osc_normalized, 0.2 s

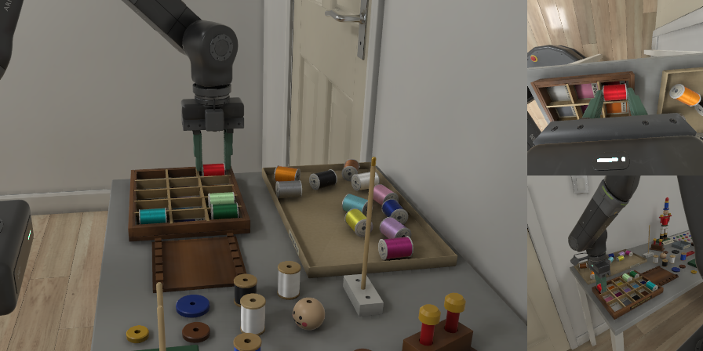R 508 116 44, 0 0 -100, 100 -4 0, 42. Base. Camera 357 -985 471, 20 90 -38, 98 -22 1

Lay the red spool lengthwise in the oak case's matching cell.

[-0.002, 0.004, -0.001, 0.000, 0.000, 0.000, -0.04, 0.000, 0.000, 0.000]
